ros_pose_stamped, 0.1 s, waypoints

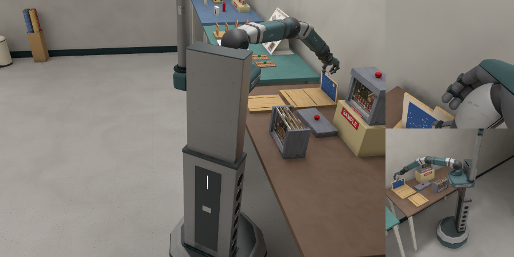R 810 -305 163, 33 17 -93, 67 -73 11, 29, tips 15 25 124, 21 69 125, 4 69 125. Base. Camera -1216 -503 974, 74 40 -54, 48 -88 0
pose: {position: {x: 0.8099, y: -0.3050, z: 0.1626}, orientation: {x: -0.910, y: -0.367, z: -0.191, w: 0.017}}
gripper: {position: 0.0294}
thumb: {thumb_x: 0.0148, thumb_y: 0.0245, thumb_z: 0.1242}
index: {index_x: 0.0208, index_y: 0.0688, index_z: 0.1252}
middle: {middle_x: 0.0040, middle_y: 0.0690, middle_z: 0.1251}
base: {forward: 0.0000, left: 0.0000, turn_left: 0.000}

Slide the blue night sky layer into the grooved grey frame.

pose: {position: {x: 0.8096, y: -0.3046, z: 0.1584}, orientation: {x: -0.911, y: -0.365, z: -0.191, w: 0.014}}
gripper: {position: 0.0289}
thumb: {thumb_x: 0.0148, thumb_y: 0.0249, thumb_z: 0.1238}
index: {index_x: 0.0207, index_y: 0.0690, index_z: 0.1252}
middle: {middle_x: 0.0040, middle_y: 0.0692, middle_z: 0.1252}
base: {forward: 0.0001, left: 0.0000, turn_left: 0.000}
